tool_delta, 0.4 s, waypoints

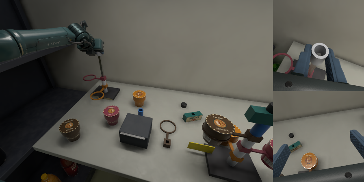R 449 140 256, 14 57 81, 99 0 -17, 110. L -206 213 688, 9 57 81, 100 -2 -9, 26. Base. Head 14 34. Camera 1342, 0 57 82, 100 0 0

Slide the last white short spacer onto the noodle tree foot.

R500500500 L437497546500500500474 B500500500
